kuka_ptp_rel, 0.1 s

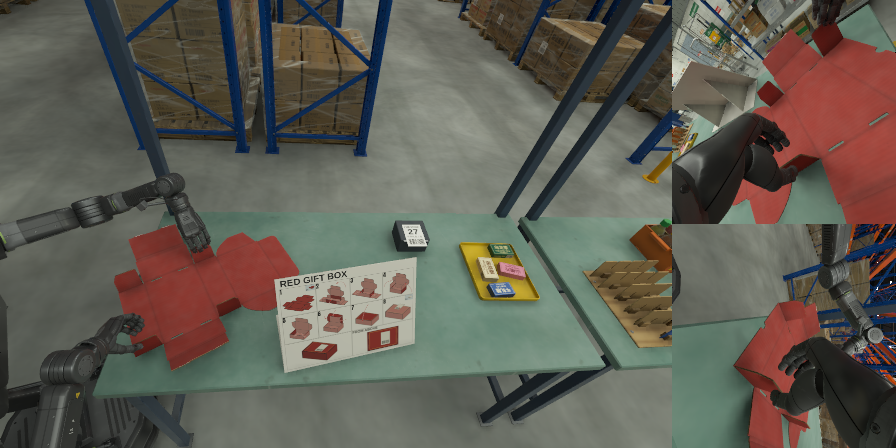R joints 40 70 -13 143 87 -66 -39, 383 -195 90, 56 0 -83, 2 100 0, 32, tips 15 24 125, 21 70 125, 4 70 126, -12 71 122, -28 73 109. L joints 88 15 -47 59 85 -90 -54, 625 54 96, 9 0 -100, 1 100 0, 31, tips 15 -24 124, 21 -70 126, 4 -70 125, -13 -71 122, -27 -73 109. Torso joints 174. Base. Camera 539 -802 1014, 45 54 -71, 82 -56 9

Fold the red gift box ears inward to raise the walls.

R: PTP_REL {A1 -1.19, A2 -0.77, A3 -1.04, A4 -0.99, A5 -1.66, A6 0.72, A7 -1.24}
R: GRIP(30.5)
R: SET_thumb({thumb_x 0.5, thumb_y 1.9, thumb_z 0.2})
R: SET_index({index_x 0.0, index_y -1.4, index_z -0.5})
R: SET_middle({middle_x 0.0, middle_y -1.5, middle_z 0.0})
R: SET_ring({ring_x 0.0, ring_y -1.5, ring_z 0.0})
R: SET_little({little_x 0.0, little_y -1.4, little_z 0.0})
L: PTP_REL {A1 -0.90, A2 0.14, A3 -0.56, A4 -0.10, A5 -0.03, A6 1.00, A7 -0.67}
L: GRIP(30.4)
L: SET_thumb({thumb_x -0.1, thumb_y -1.7, thumb_z 0.0})
L: SET_index({index_x 0.0, index_y 2.0, index_z 0.0})
L: SET_middle({middle_x 0.0, middle_y 1.1, middle_z 0.0})
L: SET_ring({ring_x 0.0, ring_y 1.5, ring_z 0.0})
L: SET_little({little_x 0.0, little_y 1.4, little_z 0.0})
